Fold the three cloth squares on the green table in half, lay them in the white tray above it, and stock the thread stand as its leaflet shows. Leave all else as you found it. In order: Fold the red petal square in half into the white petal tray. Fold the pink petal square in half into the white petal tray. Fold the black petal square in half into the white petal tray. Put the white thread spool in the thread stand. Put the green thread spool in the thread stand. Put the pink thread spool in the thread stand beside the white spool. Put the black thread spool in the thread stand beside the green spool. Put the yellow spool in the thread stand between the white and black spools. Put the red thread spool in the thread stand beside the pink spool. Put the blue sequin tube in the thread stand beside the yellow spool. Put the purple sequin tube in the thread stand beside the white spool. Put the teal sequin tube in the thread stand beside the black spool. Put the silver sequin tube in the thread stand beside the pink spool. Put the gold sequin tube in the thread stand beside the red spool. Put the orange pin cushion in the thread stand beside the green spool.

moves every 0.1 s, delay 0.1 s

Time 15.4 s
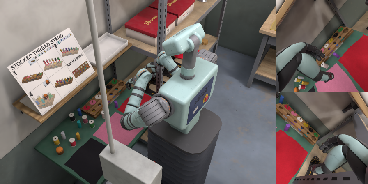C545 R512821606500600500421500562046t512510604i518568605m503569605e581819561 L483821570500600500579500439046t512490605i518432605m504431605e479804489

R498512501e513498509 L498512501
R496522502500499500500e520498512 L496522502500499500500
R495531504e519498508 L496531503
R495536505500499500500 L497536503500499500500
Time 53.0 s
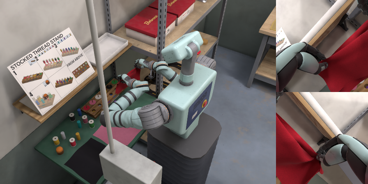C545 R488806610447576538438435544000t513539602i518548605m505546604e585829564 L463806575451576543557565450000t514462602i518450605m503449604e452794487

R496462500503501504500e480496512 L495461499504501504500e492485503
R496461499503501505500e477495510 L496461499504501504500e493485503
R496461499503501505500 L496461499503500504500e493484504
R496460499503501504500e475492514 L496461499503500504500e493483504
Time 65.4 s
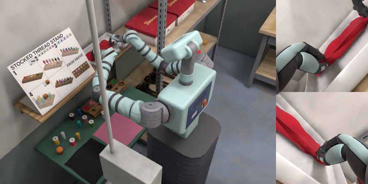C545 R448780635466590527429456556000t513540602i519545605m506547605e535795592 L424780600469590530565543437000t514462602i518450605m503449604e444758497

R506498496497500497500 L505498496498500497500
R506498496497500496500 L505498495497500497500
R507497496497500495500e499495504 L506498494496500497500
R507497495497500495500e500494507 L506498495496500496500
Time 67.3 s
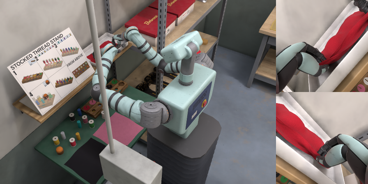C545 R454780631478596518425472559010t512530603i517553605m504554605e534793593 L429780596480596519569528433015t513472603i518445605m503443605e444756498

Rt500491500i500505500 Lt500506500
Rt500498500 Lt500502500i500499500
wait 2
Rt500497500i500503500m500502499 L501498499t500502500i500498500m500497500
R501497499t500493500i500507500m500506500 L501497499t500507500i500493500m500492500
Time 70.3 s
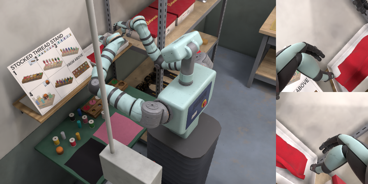C545 R461752627467590527429457556044t513511604i518568605m503567605e528785593 L435752591468591528567542439044t513489605i518432605m503432605e443743496

B501500500
B509503500
B522508500
B533513500
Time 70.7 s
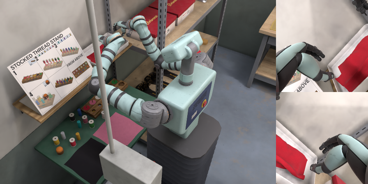C545 R460751627466590527429457556044t513511604i518568605m503567605e526785593 L435751591468590528567543439044t513489605i518432605m503432605e441743496

B537514500
B533512500
B521508500
hold
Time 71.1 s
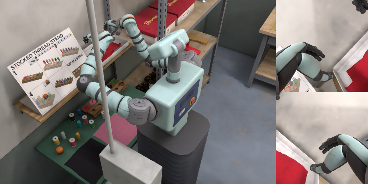C545 R442752632467591526428458556044t513511604i518568605m503567605e511785598 L417753597469591528568542439044t513489605i518432605m503432605e427743501

L519490493
hold
hold
hold
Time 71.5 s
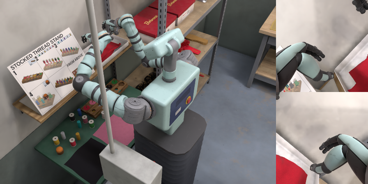C545 R444751631466590527429457556044t513511604i518568605m503567605e509785598 L419750596467590529567543439044t513489605i518432605m503432605e424743501

hold
hold
hold
hold
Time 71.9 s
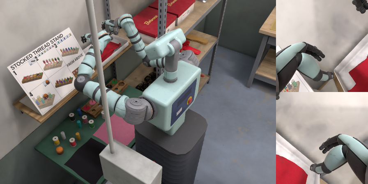C545 R441752633467591526429458556044t513511604i518568605m503567605e510785599 L416752597468591528567542439044t513489605i518432605m503432605e425743502

hold
R505501500499500499500t500506500i500495500m501495500 L504500500499500499500t500494500i500505500m500505500
R501507505497500496500 L500507504497499496500
R499513510495499493500m500495500 L498514508495498493500i500505500m500505500
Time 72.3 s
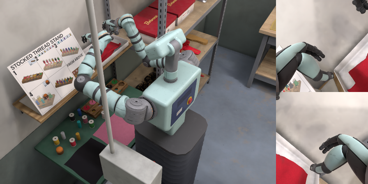C545 R443752632467591526429458556042t513512604i518567605m503566605e510785598 L418752596469591528567542439043t513488605i518433606m503433605e425743502

R499517513494499491500t500504500i500496500m500495500 L498518510493498492500t500495500i500505500m500505500
R502520514493500490500t500504500i500496500 L500519511492498491500t500496500i500505500m500505500
R504520514492500490500t500503500i500498500m500499500 L502519511492498490500t500495499i500504499m500501500
R505519513492499490500t501515496i500491498m500495498 L504519510493498490500t500499500i500502500m500501500
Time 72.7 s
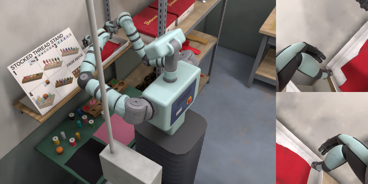C545 R443760638479596517424473559030t513518604i517561605m504560605e509783599 L417760601479596517573527438029t513482605i518440606m503440605e429744508

R504517512493499490500t500502500i500499500m500499500 L503518509493497491500t500495499i500504499m500502500
R502512508495500493500t501512497i500492499m500495499 L501513506495498493500t501488497i500508498m500505499
R501507504497500496500t499494502i500503502m500502501 L501508503497499495500t500501500i500499500m500501500
R500503501499500498500i500503501
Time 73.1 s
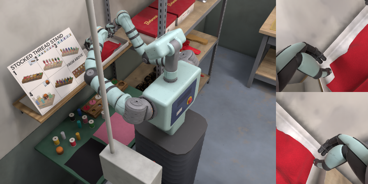C545 R445768643492600506421490560018t513526603i517556604m504557605e509780601 L418768605492600506578510438019t513476604i518445604m503442605e435745515

L500499498
hold
hold
hold
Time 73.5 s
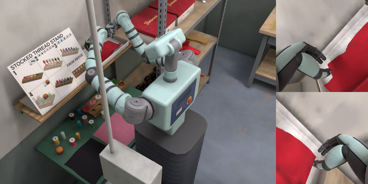C545 R445769644494600504421492560025t512521605i518559605m504559605e509780601 L418769606494600505578507438025t513480604i518442605m503442605e436745516

hold
hold
L499499498
R500498498
hold
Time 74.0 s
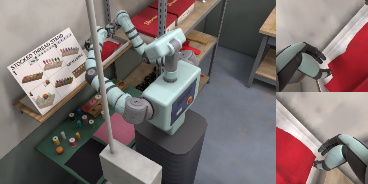C545 R445769644494600505421492560026t512520605i518559605m504559605e509780601 L418769606494600505578508439026t513480604i518442605m503442605e436745516

L501498498
hold
R501499499t500499500 L501499499i500499500m500499500
R500502499 L500502499
R499506500500500499500 L499506499499500499500
R498511501499499498500 L498510499
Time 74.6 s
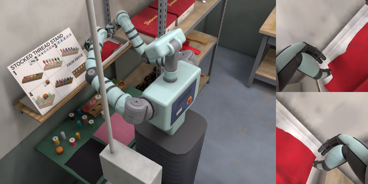C545 R445770644494600505421492560026t512520605i518559605m504559605e509780601 L418770606494600505579508439026t513480604i518441605m503441605e436746516

R498514501 L497513500
R498515501499500499500 L497515500499500499500
R498513501 L498515500
R499511500500500499500 L499512499500500499500
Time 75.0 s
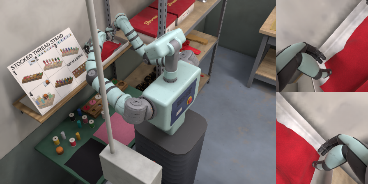C545 R444776645496600503420495560026t512520605i518559605m504559605e510782601 L416776607496600503579505438027t513480604i518441605m503441605e437748517

R500509499 L499509498
R500507498 L500507498
R501505498 L501505498
R501504499 L501504498
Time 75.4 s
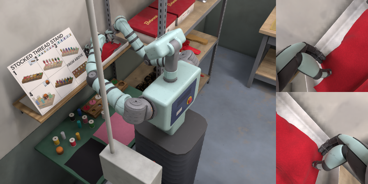C545 R443781646497600503420496560026t512520605i518559605m504559605e512784601 L416781607497600503579504438027t513480604i518441605m503441605e437751517

R501506499 L500505498
R500507500t501498500 L500506499
Lt499504501
Rt501495501 L498506501
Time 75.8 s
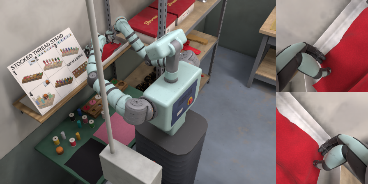C545 R444782645497600503420496560023t512523604i518559605m504559605e512785601 L416782606496600503579505438023t514477603i518441605m503441605e437752517

Lt499507502
Rt501495501 Lt498507502
Rt502494502 Lt498508502
R499505501 L499505501
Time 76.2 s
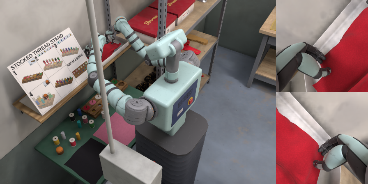C545 R444782645497600503420496560024t512522604i518559605m504559605e512784601 L416782606497600503579504439024t514477604i518441605m503441605e437752517

R499503500t502493502 L499503501t498509502
R499503500 Lt498509502
Lt498509501
Rt502494501 L500503499
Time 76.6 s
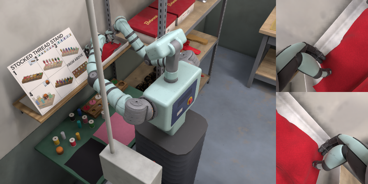C545 R443782646497600503420496560026t513520605i518559605m504559605e512784601 L416782607497600503579504439026t513479605i518441605m503441605e437751517

Lt498509501
Lt499508501
Rt500504500i500494500m500495500 Lt500496500i500504500m500505500
Rt500505500 Lt501494499
Rt500505500i500494500m500494500 Lt501493499i500504500m500505500
Rt500505500i500494500m500494500 Lt501494500i500504500m500505500
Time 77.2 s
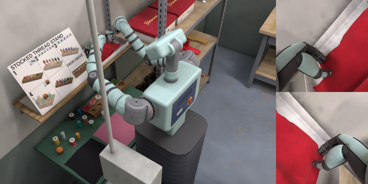C545 R443782645497600503420496560021t512522605i518555606m504555606e512784601 L416781606497600503579504438023t512480605i518443605m503444605e437751517

Rt501505500i500494500m500494500 Li500504500m500505500
Rt501505500i500494500m500494500 Lt500497500i500504500m500505500
Rt501505500i500493500m500494500 Lt500496500i500505500m500505500
Rt500505500i500493500m500494500 Lt500495500m500505500
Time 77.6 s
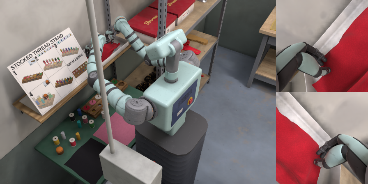C545 R443782645497600503420496560009t512527605i518548606m504549606e512784601 L416782606497600503579504438013t513475605i518448605m503450605e437751517

Rt500505500i500492499m500494500 Li500505500m500505500
Rt500505500i500493498m500494500 Lt500496500i500505500m500505500
Rt501505500m500494500 Lt500496500i500505500m500505500
Rt501506500m500496499 Lt500496500i500505500m500505500
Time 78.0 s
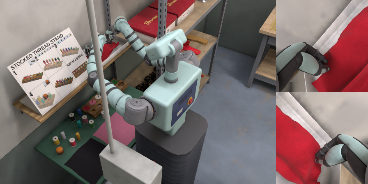C545 R443782645497600503420496560000t512532605i518541605m504542606e512785601 L416782606497600503579504438003t512470604i518453605m503456605e437751517

Rt501506500 Lt500496500i500505499m500505500
Rt501508499 Lt501496500i500506498
Rt501512496i499493497m500496498 Lt501495500
Rt503523491i498485493m501493496 Lt501494500
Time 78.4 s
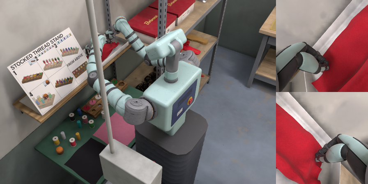C545 R443782645497600503420496560000t512534606i518541605m503539606e512785601 L416782606496600503579505438000t512467605i518459605m503460606e437751517

Rt504531485i496480489m501490494 Lt501493499
Lt501492497i499502499m501503498
Lt502482492i498509496m501506496
Rt504526486i496482490 Lt504474487i498516493m501509495
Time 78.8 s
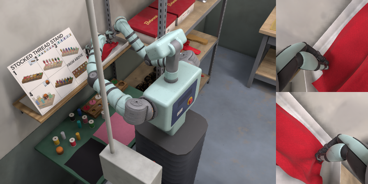C545 R443782645497600503420496560000t512539605i518539605m504538605e512785601 L416782606496600503579505438000t512465605i518458605m503461606e437751517

Lt504473486i498518491m501509495
hold
hold
hold
R500501500499500500500 L501501499t505476487
